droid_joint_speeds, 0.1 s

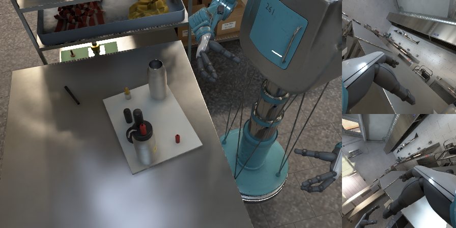R joints 7 20 -29 124 -113 43 -142, 332 46 1229, -26 94 -22, 95 30 13, 96, tips 15 -12 123, 21 106 124, 4 106 125. L joints -53 17 15 110 16 26 88, 254 369 1059, 84 -52 -17, -54 -83 -11, 96, tips 15 12 123, 21 -106 124, 4 -106 125. Torso joints 519. Base. Camera 758 554 1888, -25 -53 -81, -89 46 -3

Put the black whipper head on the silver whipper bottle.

[0.08, 0.10, -0.07, 0.05, -0.03, -0.08, 0.13, 0.00, 0.000, 0.000, 0.000, 0.000, 0.000, 0.000, 0.000, 0.000, 0.000, -0.05, 0.02, 0.01, 0.09, 0.10, -0.01, -0.07, 0.00, 0.000, 0.000, 0.000, 0.000, 0.000, 0.000, 0.000, 0.000, 0.000, -0.096, 0.000, 0.000, 0.00]
